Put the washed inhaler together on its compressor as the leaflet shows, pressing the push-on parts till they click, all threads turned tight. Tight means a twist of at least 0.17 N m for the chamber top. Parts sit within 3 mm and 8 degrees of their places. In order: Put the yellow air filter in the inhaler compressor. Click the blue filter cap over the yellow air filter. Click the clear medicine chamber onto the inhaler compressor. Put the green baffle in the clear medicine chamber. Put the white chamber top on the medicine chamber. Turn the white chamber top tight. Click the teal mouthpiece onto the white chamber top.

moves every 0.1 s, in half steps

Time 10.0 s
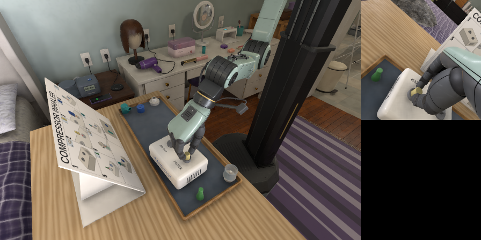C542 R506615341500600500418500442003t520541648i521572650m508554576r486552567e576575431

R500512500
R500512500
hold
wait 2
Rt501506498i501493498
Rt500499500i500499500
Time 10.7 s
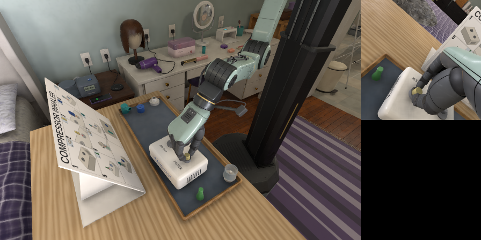C542 R506617341500600500418500442004t520540648i521572650m508554576r486552567e577576432

Ri500501500
hold
Rt500499500i500501500
Ri500501500
Rt500495500i499505500m500500501r500500501
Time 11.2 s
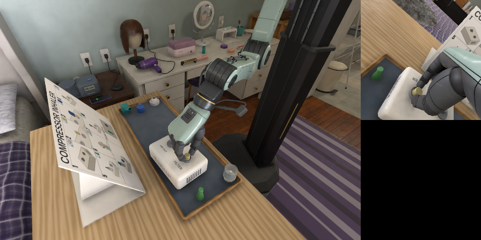C542 R506617341500600500418500442007t519538648i521574650m508554576r486552567e577576432

Rt500495500i499507499m500501504r500498505
Ri499505500m500500506r500499506
Rm500499505r500499506
Rt500499501m500498508r501499506
Rr501498505
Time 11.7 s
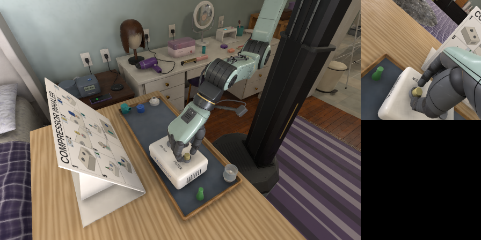C542 R506617341500600500418500442015t519533648i520581650m508553583r486550575e577576432

Rm499500506r501498505
Rr500499503
Rm500500502
R500494502t501498500i500501500
R498482502m500500501
